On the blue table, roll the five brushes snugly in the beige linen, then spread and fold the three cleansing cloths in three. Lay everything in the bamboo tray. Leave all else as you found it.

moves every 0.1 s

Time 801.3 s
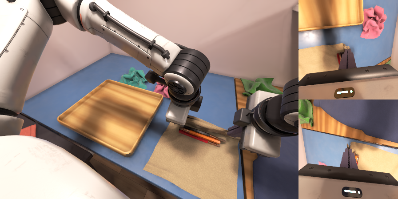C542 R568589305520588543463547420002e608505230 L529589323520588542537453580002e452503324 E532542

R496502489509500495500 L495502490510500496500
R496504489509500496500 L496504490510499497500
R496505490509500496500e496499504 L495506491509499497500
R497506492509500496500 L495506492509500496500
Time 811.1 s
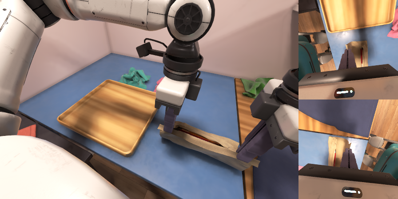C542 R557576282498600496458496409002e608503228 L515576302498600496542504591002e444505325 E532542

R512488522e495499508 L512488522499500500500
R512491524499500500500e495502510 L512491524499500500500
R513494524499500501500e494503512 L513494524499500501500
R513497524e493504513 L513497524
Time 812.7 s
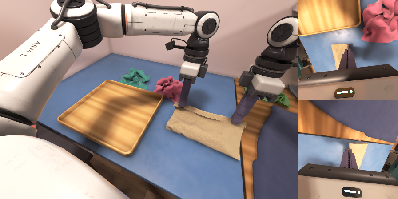C542 R574587316495599489458488410002e596517250 L533587335495599489542512590002e462516328 E532542

R502514503500500500500 L501514503
R502514502499500500500 L501514502499500500500
R501513501499500501500 L501513501499500501500
R500512501 L501512501
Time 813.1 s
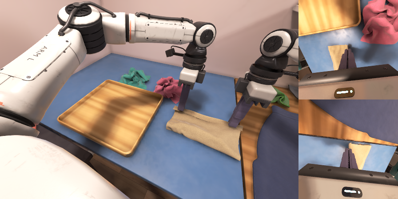C542 R575593317494599488458487410002e596521252 L533593336494599488542514590002e464520329 E532542

R500509500 L500509500
R499507500 L500506500
L500503500499500500500
R500501500499500500500
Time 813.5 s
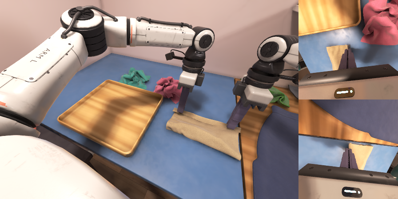C542 R575596317494599488458487410002e596523252 L533596336494599487542514590002e464521329 E532542

hold
hold
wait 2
R500499500
hold
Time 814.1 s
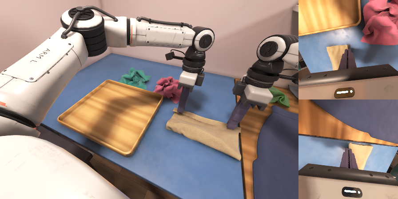C542 R575596317494599487458486410002e596523252 L533596336494599487542514590002e464521329 E532542

hold
hold
R500500502
R501501503 L500501501
R501502504 L501502502
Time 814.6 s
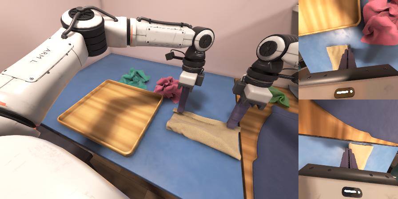C542 R575596317494599487458486410002e595523253 L533596336494599487542514590002e464522329 E532542

R502503506 L501503502
R503504507e493501505 L501504502
R503505506 L501505502
R502505506 L501505502
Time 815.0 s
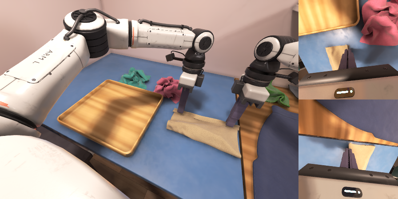C542 R576597320494599487458486410002e593524255 L534598337494599487542514590002e465523329 E532542

R502505505 L501505502
R501504504 L501504502
R501503503 L500503501
L500502501
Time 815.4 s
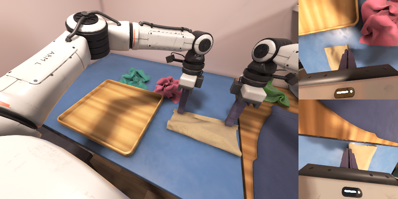C542 R577599322494599487458486410002e591526256 L534599338494599487542514590002e465524329 E532542

hold
hold
hold
hold
R500500500500500500516 L500501499500500500516
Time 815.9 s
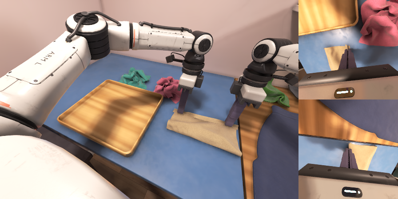C542 R577599322494599487458486410002e591526256 L534599338494599487542514590002e465524329 E532542

hold
hold
hold
hold
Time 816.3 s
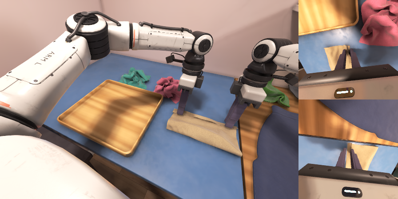C542 R577599322494599487458486410018e591526256 L534599338494599487542514590018e465524329 E532542

hold
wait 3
R500498501501500500500 L500498501501500500500
R501496501 L501496502
R502492501502500499500 L501493503502500499500e499493499
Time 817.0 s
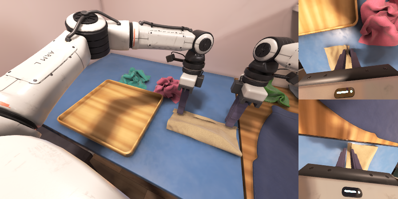C542 R577598322494599488458487410018e592525256 L534598338494599488542513590018e465523329 E532542

R503489500504500498503 L502490504502500499506e499491498
R506484497505500498503 L502485502503500498500e497489498
R510480493505500498505 L502482500503500498516
R513478487505500497500 L502481495504500498500
